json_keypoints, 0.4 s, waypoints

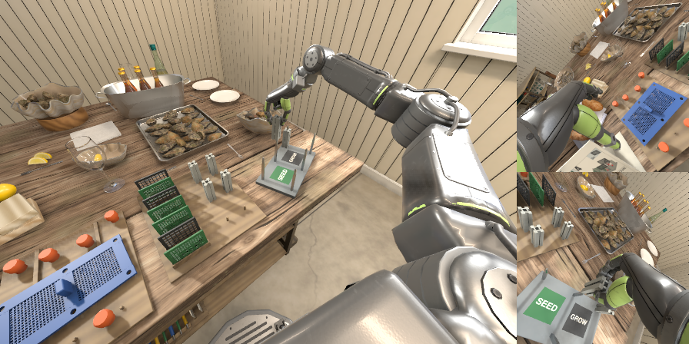R 603 -341 209, -1 -3 -100, 78 62 -2, 20, tips 15 28 124, 24 64 125, 7 63 125, -10 42 56, -22 42 51. L 354 413 324, 1 -1 -100, -100 0 -1, 96, tips 15 12 123, 21 -106 124, 4 -106 125, -13 -107 122, -28 -104 102. Base. Camera 95 -34 546, 64 -30 -71, -42 -91 0
{"right": {"points": [603.5, -337.2, 328.5, 587.0, -353.7, 209.0, 618.7, -328.6, 208.0], "thumb": [15.2, 28.0, 124.0], "index": [24.3, 63.6, 125.0], "middle": [6.7, 63.4, 125.1], "ring": [-9.9, 42.0, 56.1], "little": [-22.0, 41.7, 50.7]}, "left": {"points": [353.3, 413.5, 443.6, 295.9, 412.9, 323.3, 411.9, 412.7, 323.9], "thumb": [15.0, 12.0, 123.1], "index": [21.1, -105.6, 124.2], "middle": [4.0, -106.2, 125.3], "ring": [-12.6, -106.9, 121.5], "little": [-28.2, -104.4, 102.2]}, "base": [0.0, 0.0, 0.000]}

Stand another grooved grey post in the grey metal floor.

{"right": {"points": [603.7, -341.3, 271.1, 591.8, -352.7, 151.5, 612.0, -336.8, 150.7], "thumb": [16.9, 46.7, 118.4], "index": [22.8, 54.2, 122.2], "middle": [6.0, 53.8, 121.2], "ring": [-10.0, 42.2, 56.0], "little": [-21.6, 41.7, 50.6]}, "left": {"points": [353.3, 413.3, 443.6, 296.1, 412.7, 323.2, 412.1, 412.5, 324.0]}, "base": [0.1, 0.0, 0.000]}
